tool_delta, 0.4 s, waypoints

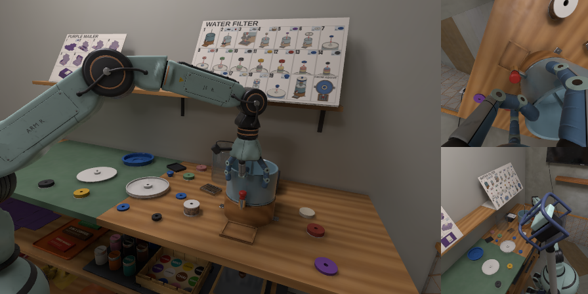R 86 314 650, 0 100 1, 35 -1 94, 91, tips 0 27 100, 58 33 147, -58 33 147. Base. Camera 484, 2 29 96, 100 -5 0

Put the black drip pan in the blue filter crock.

R565493488489499538501t500500500i500500500m500500500 B500500500
